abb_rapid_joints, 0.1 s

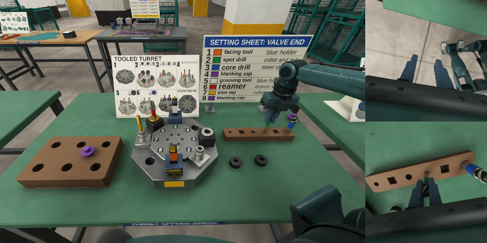R joints 102 77 -111 79 94 -80 22, 433 -545 97, 0 0 -100, -36 -93 0, 11. L joints 116 82 -102 119 -80 100 18, 353 367 215, 0 1 -100, -35 -94 0, 36. Torso joints 388. Base. Head -22 40. Camera 108 -32 505, 71 -28 -64, -37 -93 0
T_ROB_R: MoveAbsJ [101.7,77.5,-111.5,78.9,94.3,-80.4,21.8], vmax, fine, tool0;
T_ROB_R: g_MoveTo 11.3;
T_ROB_L: MoveAbsJ [116.4,81.6,-102.4,119.3,-80.0,100.3,17.8], vmax, fine, tool0;
T_ROB_L: g_MoveTo 36.0;
Set_torso [387.7];
Set_base [0.0,0.0,0.0];
Set_head [-21.9,40.2];

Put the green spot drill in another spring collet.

T_ROB_R: MoveAbsJ [108.8,78.2,-114.2,84.3,94.1,-84.5,26.2], vmax, fine, tool0;
T_ROB_R: g_MoveTo 0.0;
T_ROB_L: MoveAbsJ [116.4,81.6,-102.4,119.2,-80.0,100.4,17.7], vmax, fine, tool0;
Set_base [-0.2,-0.1,0.0];
